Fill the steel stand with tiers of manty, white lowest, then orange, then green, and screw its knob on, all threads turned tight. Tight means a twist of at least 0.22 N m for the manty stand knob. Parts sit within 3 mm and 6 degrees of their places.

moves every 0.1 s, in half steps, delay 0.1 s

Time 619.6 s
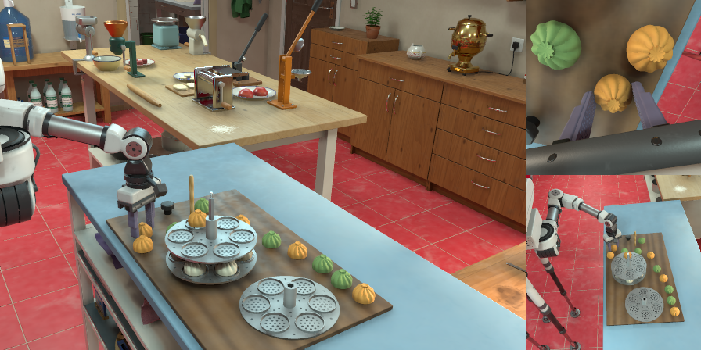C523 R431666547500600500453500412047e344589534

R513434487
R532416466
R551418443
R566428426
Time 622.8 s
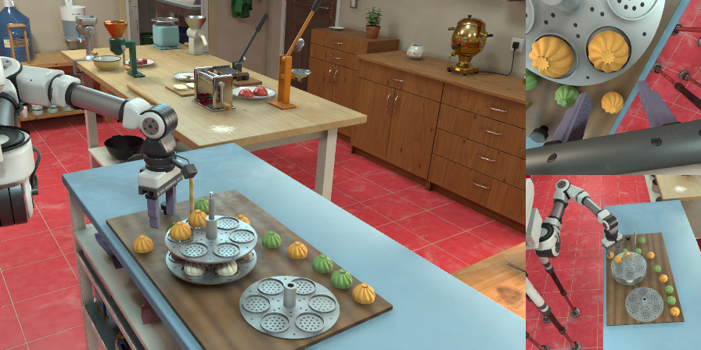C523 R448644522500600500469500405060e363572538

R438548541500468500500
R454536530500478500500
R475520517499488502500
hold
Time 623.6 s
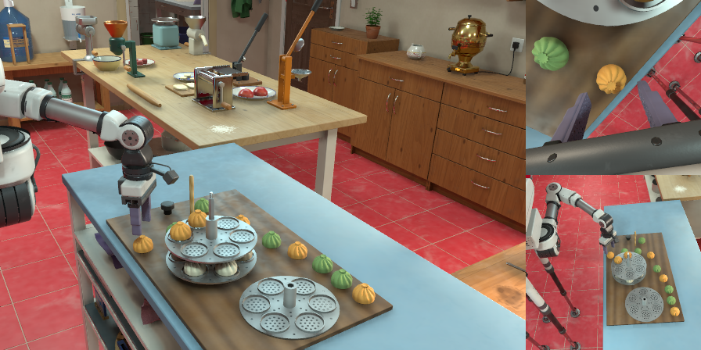C523 R435654531500600500490500400060e347577533

R501560503
R502546501
R500526500
hold
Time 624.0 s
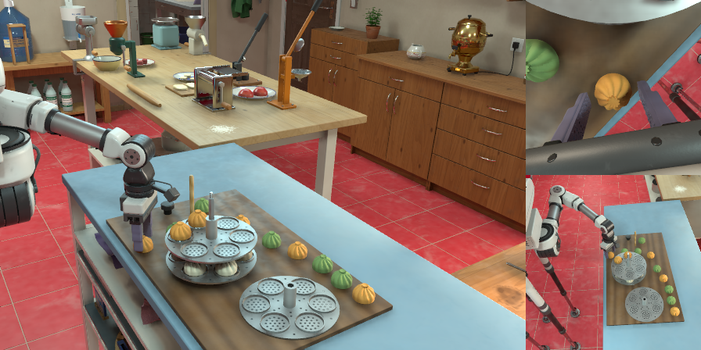C523 R435666531500600500490500400060e349582535

hold
R500498500501500498484
R500500500
hold
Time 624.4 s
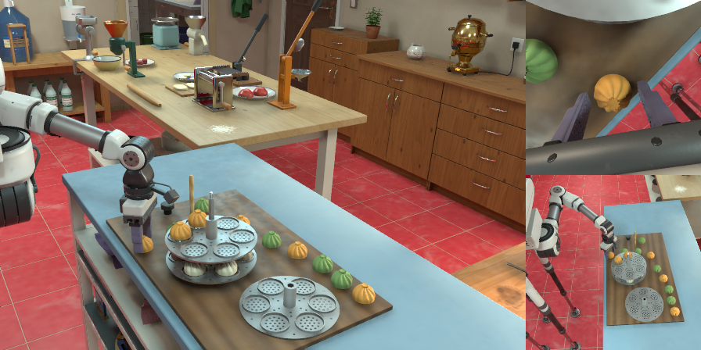C523 R435666531500600500490500400060e349583535

hold
hold
hold
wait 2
R502470497
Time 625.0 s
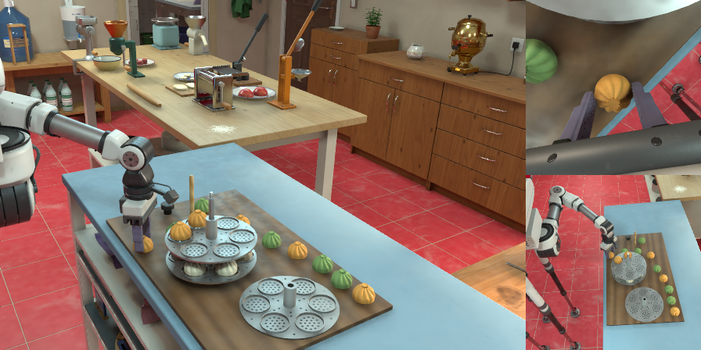C523 R435666531500600500490500400046e348583535

R506438490500498500500
R514414471501494503500
R523404453499492502500
R534408436500490500500e531462503
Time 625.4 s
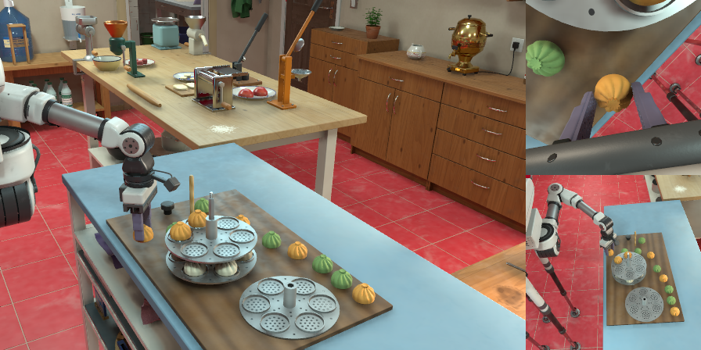C523 R437655528500600500492500400046e349577534

R544418424500486500500e549486520
R563436421499484502500e582486531
R581456426499482502500e611500543
R595480437499482502500e630502538
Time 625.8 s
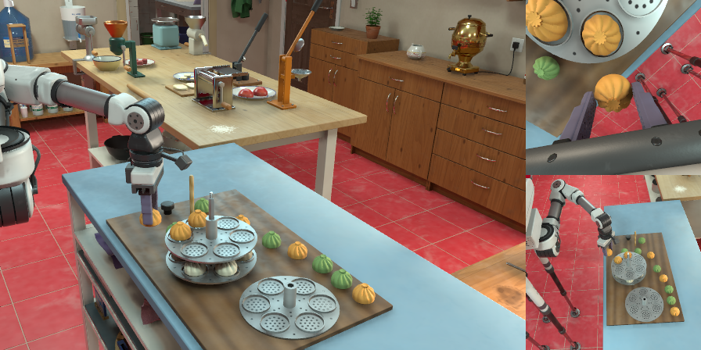C523 R446638514500600500501500400046e360571537

R600500448498482499500
R586512463500486500500
R566514476500490500500e582510510
R535510489e544520509
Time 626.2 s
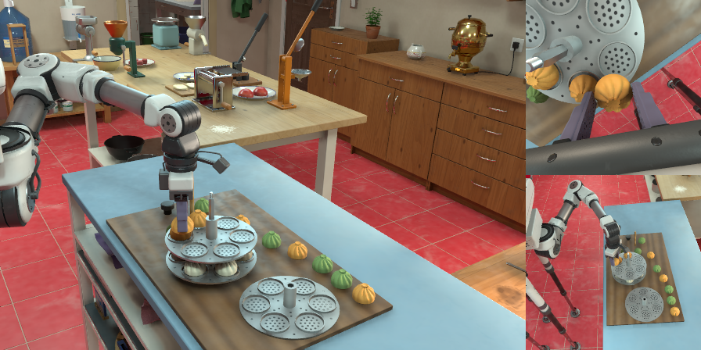C523 R466636502500600500513500401046e386569543

Re513514506
R500500500
hold
R500504500
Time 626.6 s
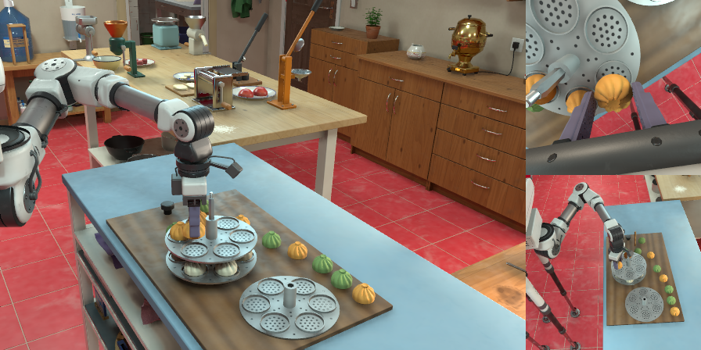C523 R471637501500600500516500401046e392572544

R500524500
R498544499
R500546500
R500538500500498500514
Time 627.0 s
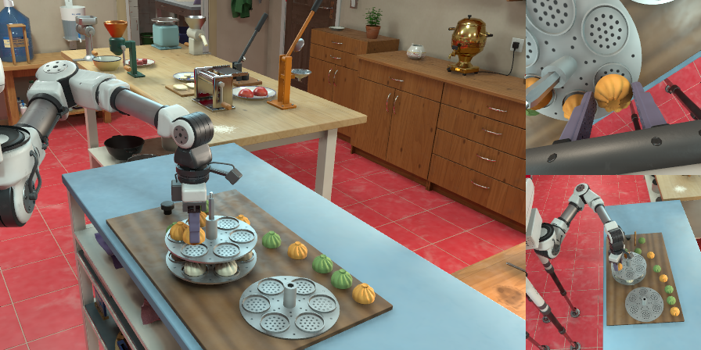C523 R471642501500600500516500401046e392574544

R500522500
hold
R500500500
hold
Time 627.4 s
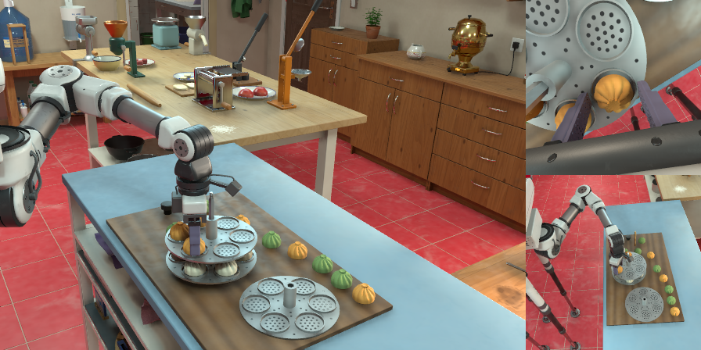C523 R471647501500600500516500401060e393576545

hold
R499464509
R495432526
R489424562
R482436598
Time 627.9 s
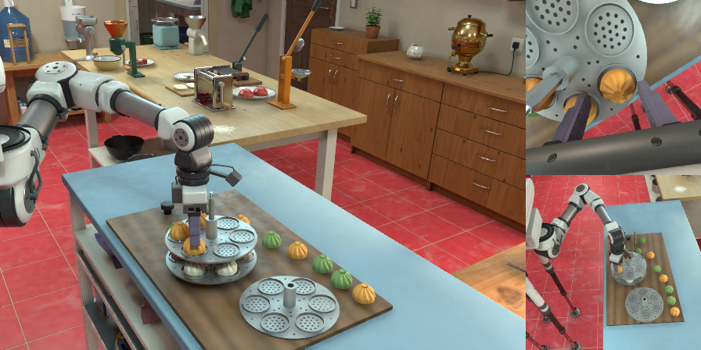C523 R470640503500600500516500401060e391573544

R481454621500500500500
R489474628
R510500628
R534524622
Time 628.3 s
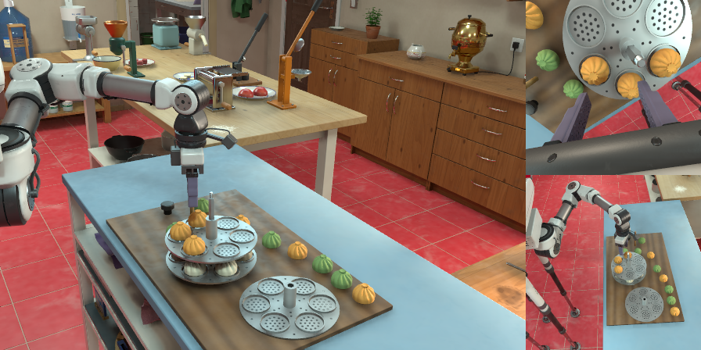C523 R467630526500600500516500401060e378573543

R558552602
R575572584
R585582571
R588582563
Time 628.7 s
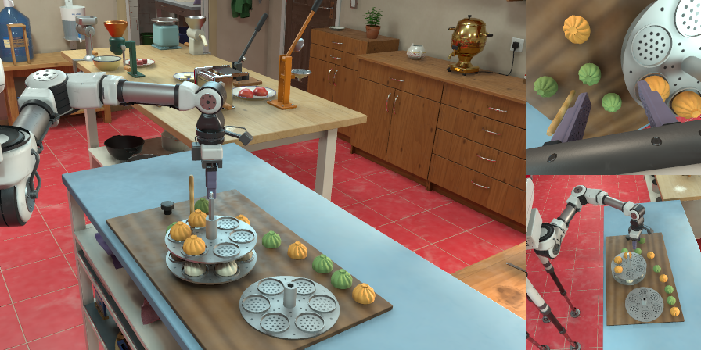C523 R477638549500600499516499401060e387580546

R575570550
R556554536
R530530519
hold
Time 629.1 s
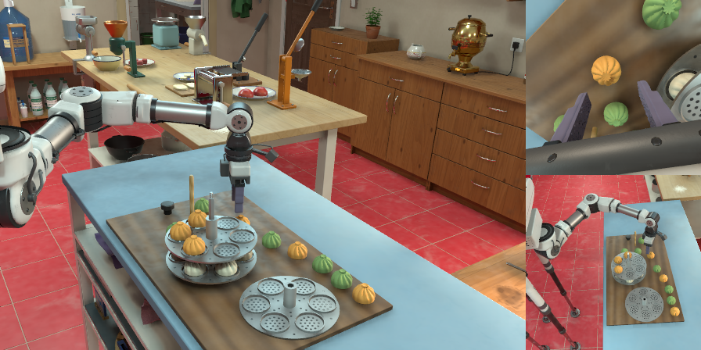C523 R491652560500600499516499401060e403589547

hold
hold
R502530504
R501558506
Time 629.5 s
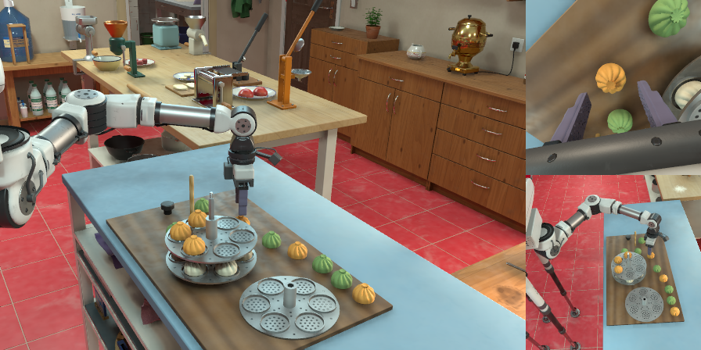C523 R493653561500600500516500401060e404590547

R501564503
R502546501500502500484
R500526500
R500510500
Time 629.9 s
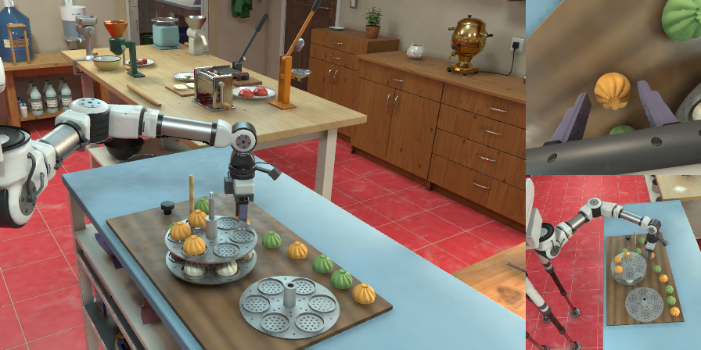C523 R493665562500600500516500401060e405595547

hold
hold
hold
R500500500500498500497
hold
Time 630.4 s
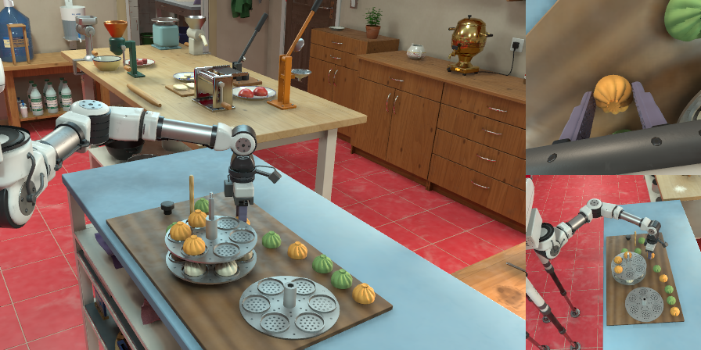C523 R493666562500600500516500401047e405596547

R500500500500500500500
hold
R498494499
R498462499
R498426492e491472499
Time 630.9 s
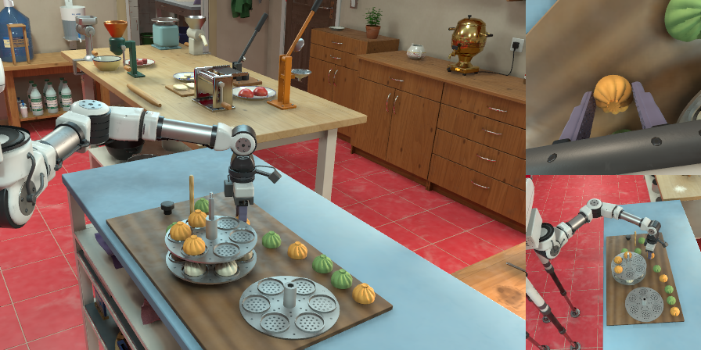C523 R493666562500600500516500401047e405596547

R492402464e485454497
R484398433e474444495
R478410405
R473432390
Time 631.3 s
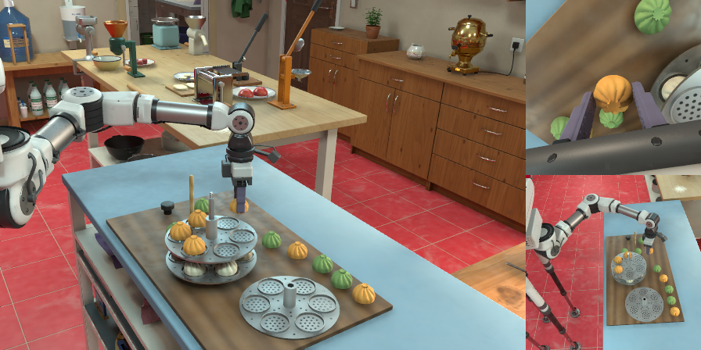C523 R491648555500600500516500401047e402587547

R473458397
R478476419
R490490453
R496496483
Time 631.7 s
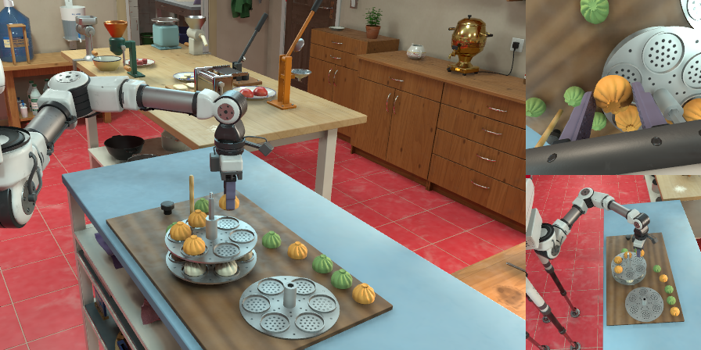C523 R486637534500600501516501401047e397579546

R499500497
hold
R500504500
R502524501
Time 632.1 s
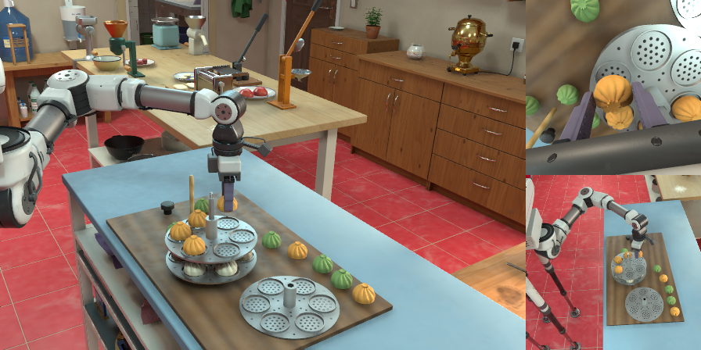C523 R486637532500600500516500401047e397579545

R503544499
R501548498
R500538500500500500513
R500522500
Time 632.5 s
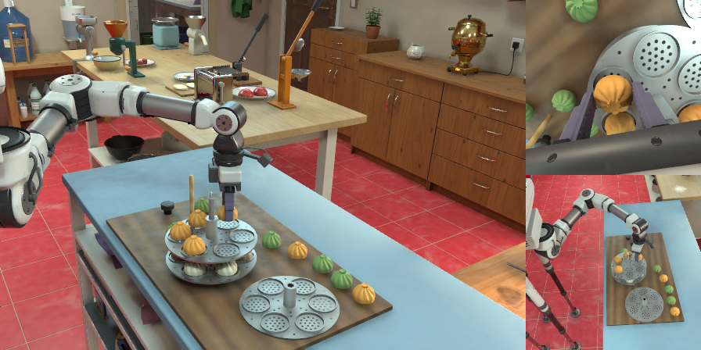C523 R486644532500600500516500401047e398582546

hold
hold
hold
hold
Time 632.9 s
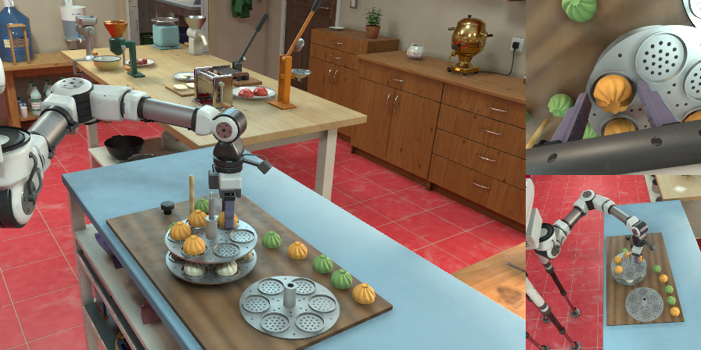C523 R486647532500600500516500401060e398583546

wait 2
R510474506
R526454512500502500500
R559466507500506500500
R589498498500508500500
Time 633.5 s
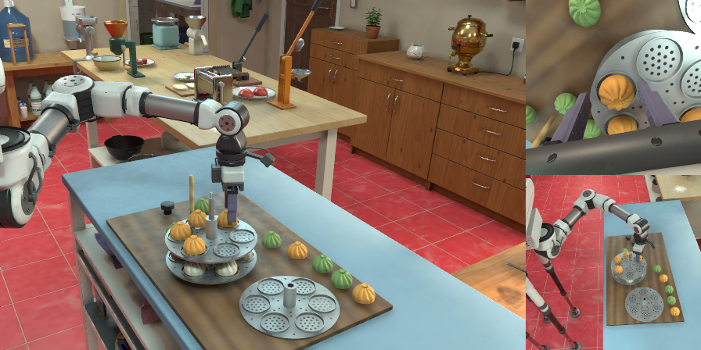C523 R489642533500600500516500401060e400581546

R607526488500510500500
R609542487500510500500
R607548486501510498500
R601548487501508498500
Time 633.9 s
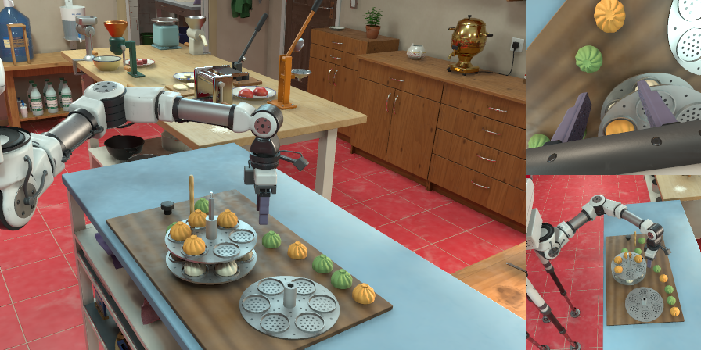C523 R509645532500600500509500400060e420585542

R584540488503508499500
R560530491
R532516494
R510506499
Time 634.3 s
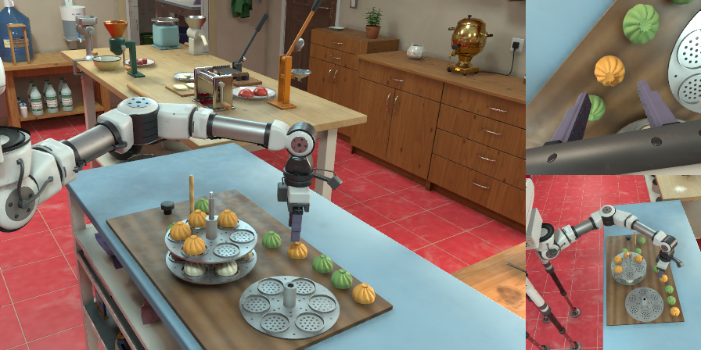C523 R527653530500600500504500400060e438591535

R502500501500502500500
hold
hold
R500530504
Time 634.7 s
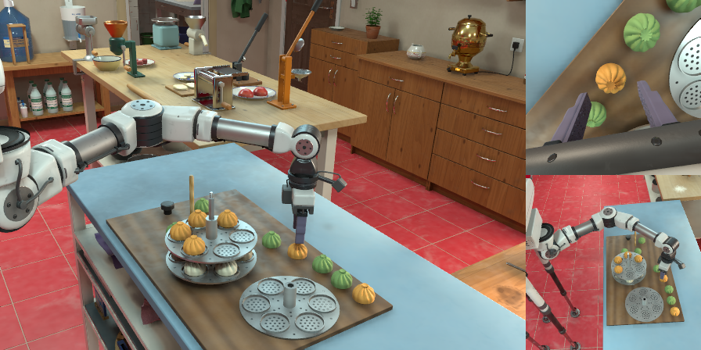C523 R529653530500600500503500400060e439591534

R500558507
R501564506
R502548501500500500484
R500526500
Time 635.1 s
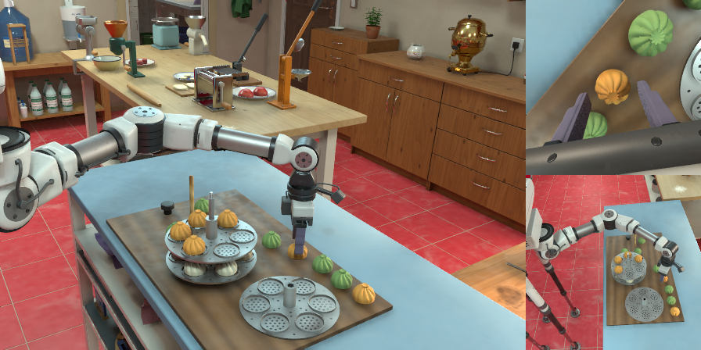C523 R529663531499600500503500400060e440596535

hold
hold
R500500500
hold
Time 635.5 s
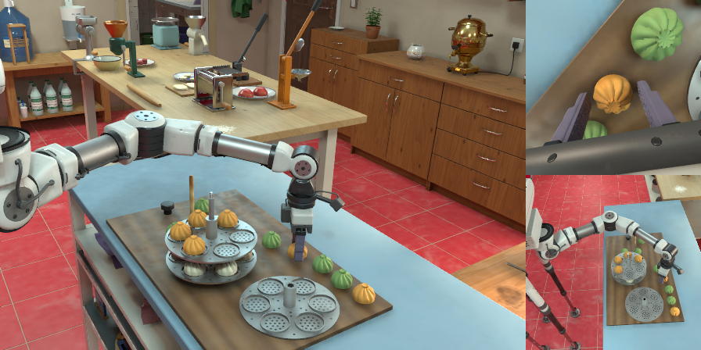C523 R529666531500600500503500400060e440597534

hold
hold
hold
R500470500
R496440500
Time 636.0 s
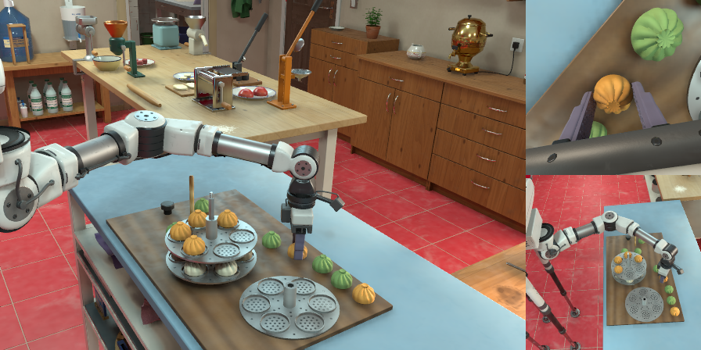C523 R529666531500600500503500400047e440597534

R477414492
R453408484
R427422472498500499500
R406442465
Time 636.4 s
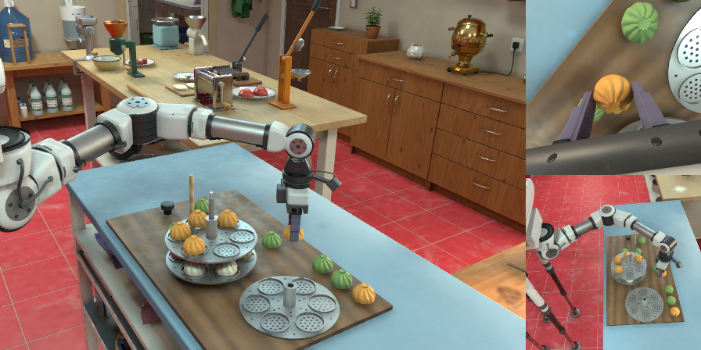C523 R524650529500600501503501400047e435589537

R396454462
R401460462e416476524
R418468469
R439478477
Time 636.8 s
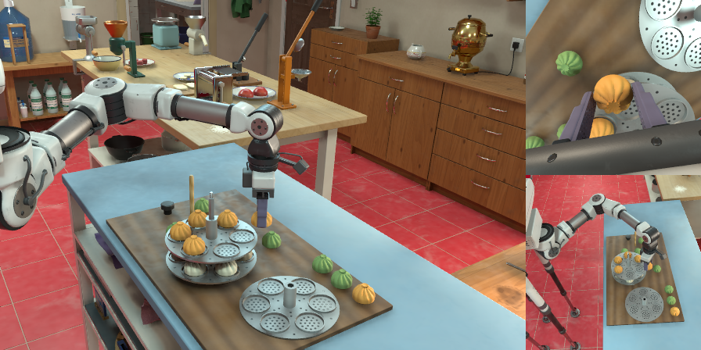C523 R504640521501600500503500400047e416581543

R466488486
hold
R500500500500500500500
hold
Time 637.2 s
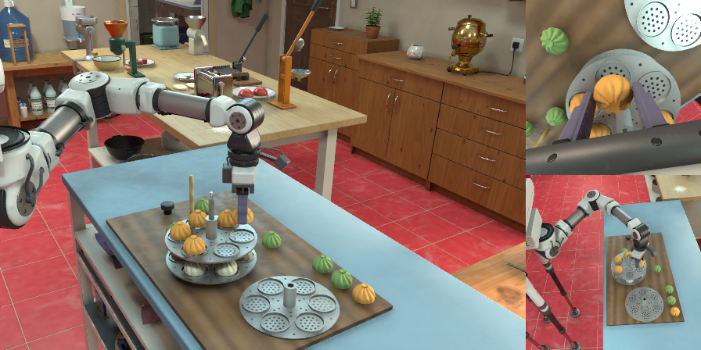C523 R495637518500600500503500400047e410579544

R500504500
R500524500
R500546500
R500550500
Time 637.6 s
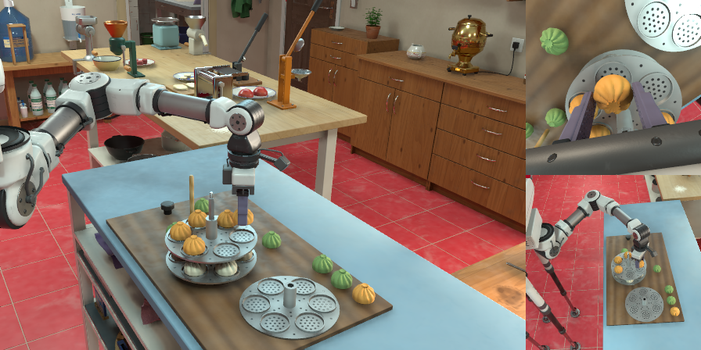C523 R496639518500600500503500400047e410580544

R500540500500500500513
R498522499
hold
hold
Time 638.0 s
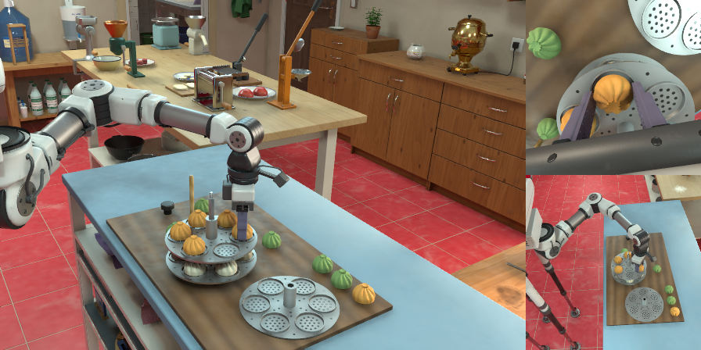C523 R495647518500600500503500400051e410584545

hold
hold
R519476500
R541454495
R571456482500502500500
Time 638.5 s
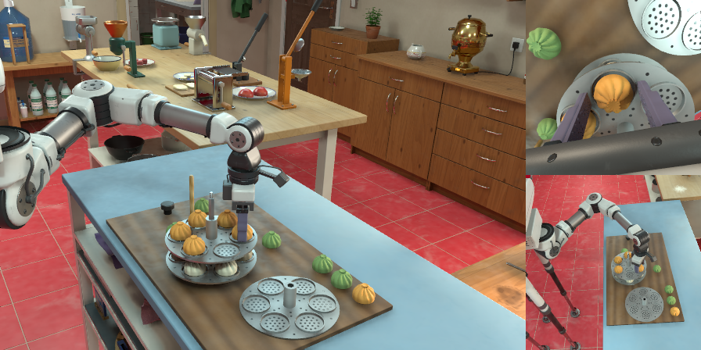C523 R497646518500600500503500400060e411583544

R593476467500504500500
R605502456500506500500
R606522449500506500500
R606534447502506501500
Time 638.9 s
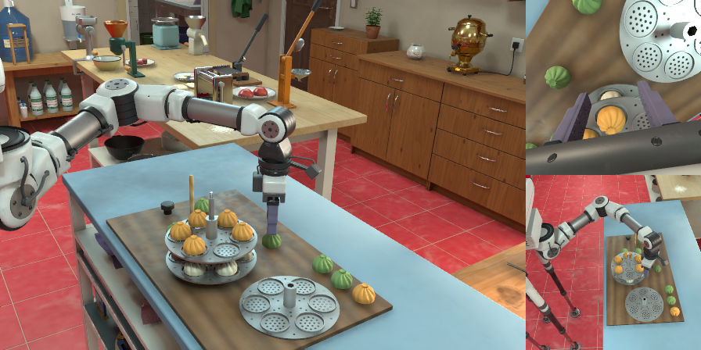C523 R515640512500600500500500400060e429581538

R606534447503508499500
R606534447501508498500
R605534448501506498500
R605534448501506498500
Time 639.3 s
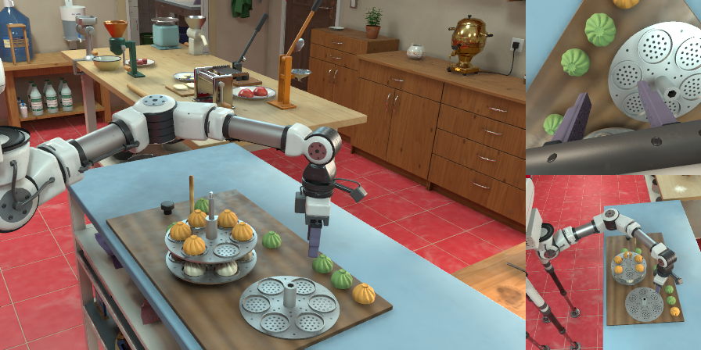C523 R537646501499600500495500400060e451587525

R599532450501506498500
R582528458501506498500
R560520470
R533512486501502498500
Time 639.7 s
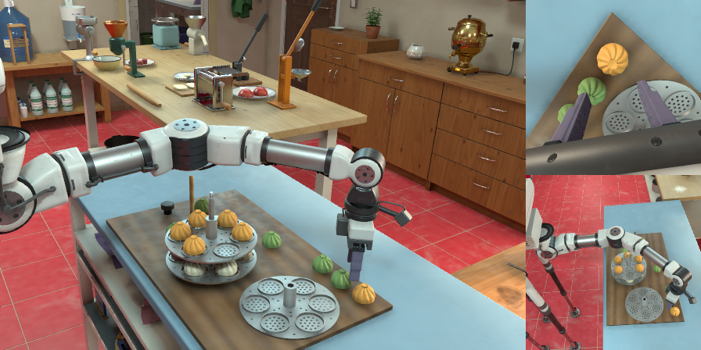C523 R557652491500600500491500400060e469593505

hold
hold
hold
R504528505
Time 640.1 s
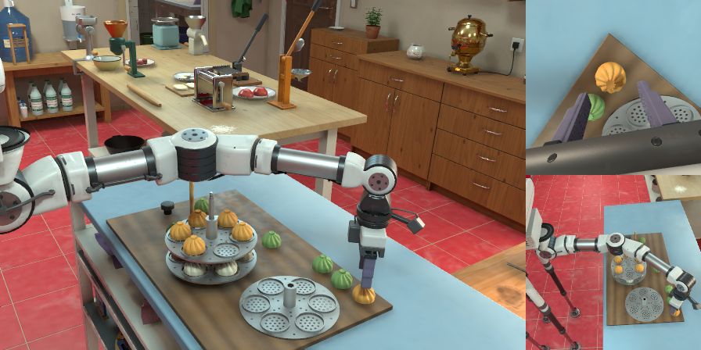C523 R561654489500600500490500400060e472595499

R506556506
R504564505
R502548501500500500484
R500526500
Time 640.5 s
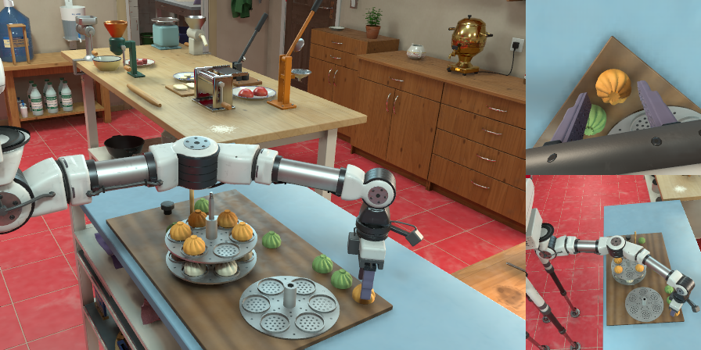C523 R562662490500600500490500400060e473599498

R500510500
hold
hold
hold
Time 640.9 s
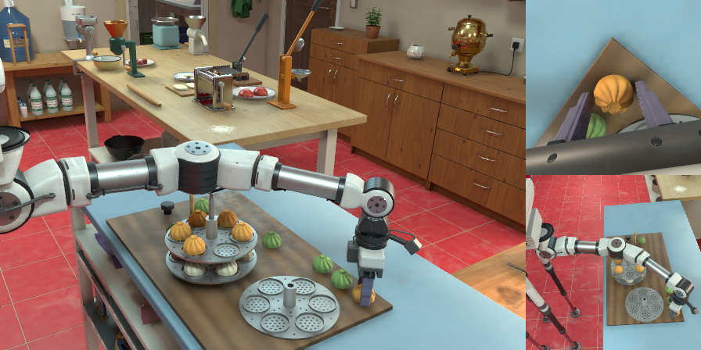C523 R562666490500600500490500400048e473601498

hold
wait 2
R492466502
R478436505
R443424511500498500500
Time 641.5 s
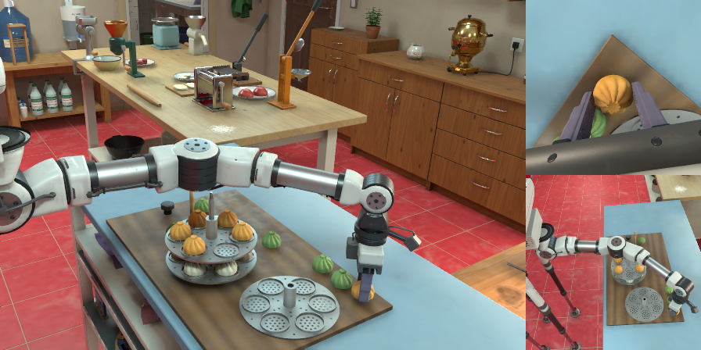C523 R561662490500600500490500400047e472600499

R407436516500494500500
R384450521498494499500
R374462521497494501500
R372468522499494502500
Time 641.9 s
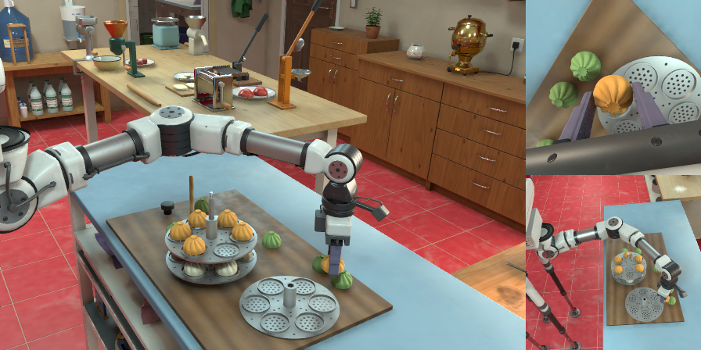C523 R542650493501600501493501400047e458589518

R372468522499492502500
R373468523499492502500
R373468523499494502500
R374468521499494502500e389480547
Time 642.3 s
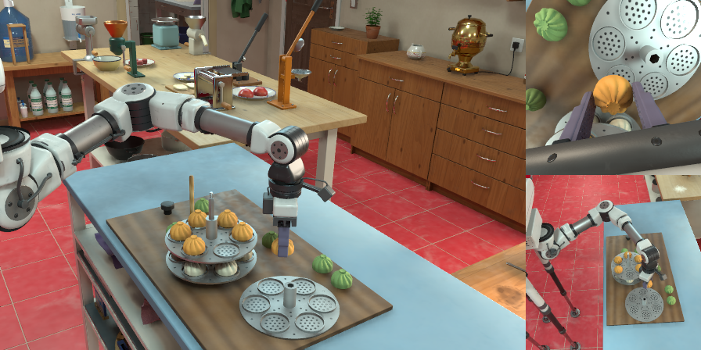C523 R515643498501600501499501400047e436582535

R377470521499494502500
R398476518499494502500
R425482513
R460490507
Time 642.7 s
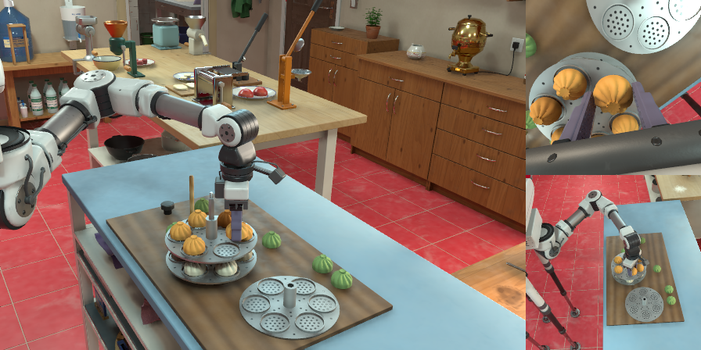C523 R491638502501600501503501400047e413578543

R486496503
hold
R500500500499498502500
hold
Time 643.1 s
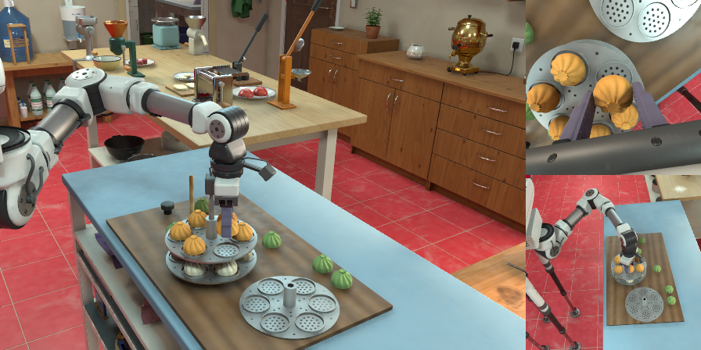C523 R488637502500600501503501400047e408577544

hold
R501524498
R501548498
R501552498
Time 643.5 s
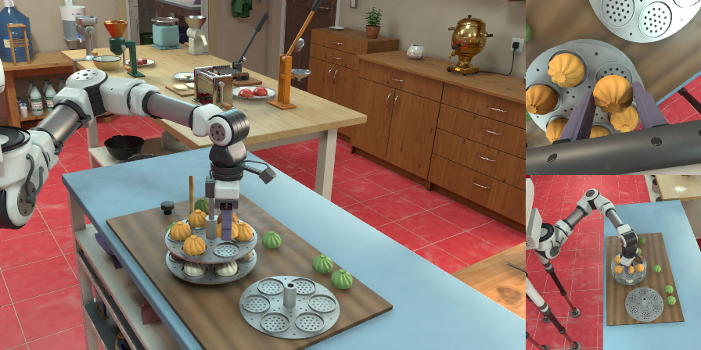C523 R488640502500600500503500400047e408578544

R501540498500500500513
R498522499
hold
hold
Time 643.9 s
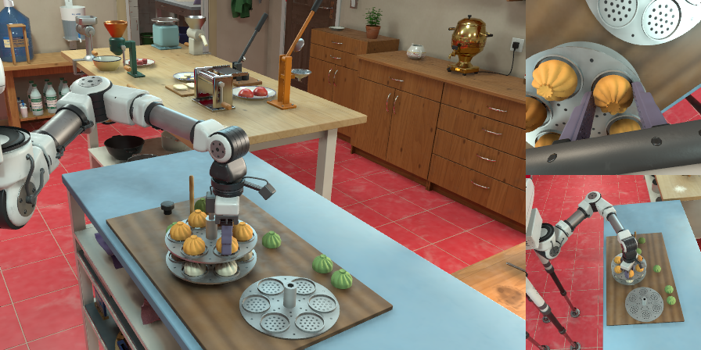C523 R488647502500600500503500400047e410581544

hold
hold
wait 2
R505470496500498496500
R514442490500494488500
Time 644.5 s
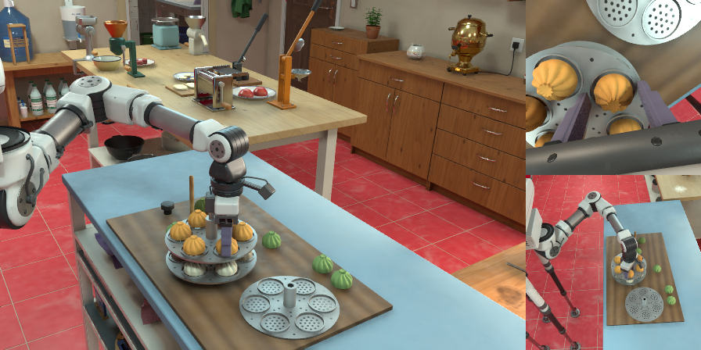C523 R488647502500600500504500400060e409581545

R532440473501484472500
R550460456505474456500
R560488448509468446500
R560512448511468445500e529494492
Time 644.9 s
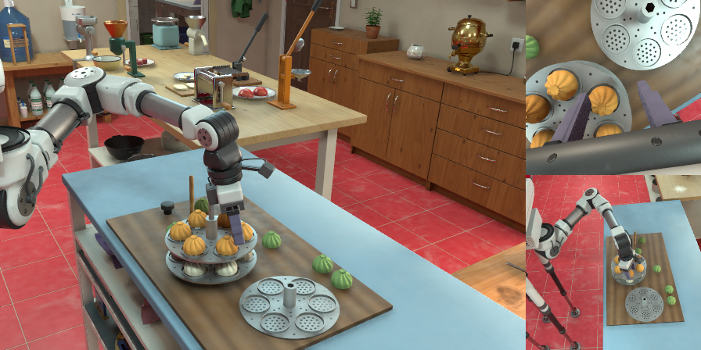C523 R496637496523597505517501402060e408576543

R560532448513468447500e558506487
R558546447516468446500e591522477
R557558449520468446500
R552564453522468450500
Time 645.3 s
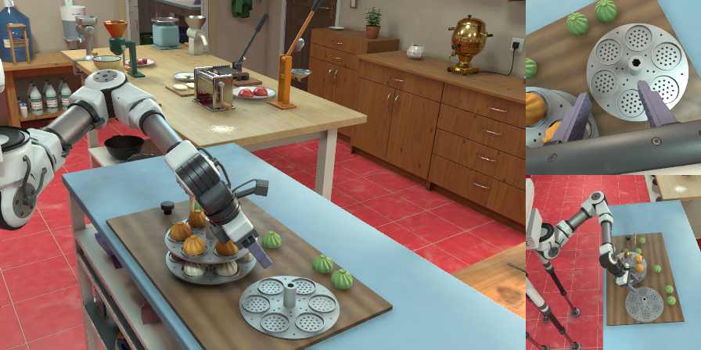C523 R509644485555580525540501408060e419577541

R540558459522474459500
R528546471517482470500
R514526485511490483500
hold
